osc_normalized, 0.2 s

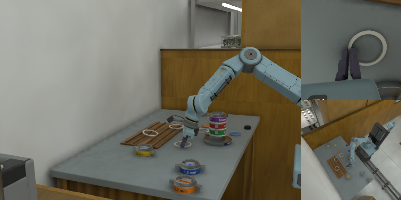R 644 162 15, 32 11 -94, 34 -94 0, 5. Base. Camera 182 1540 505, 40 -90 -19, -91 -40 -2

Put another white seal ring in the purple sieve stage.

[0.000, 0.000, 0.015, 0.000, 0.000, 0.000, 1.00, 0.000, 0.000, 0.000]
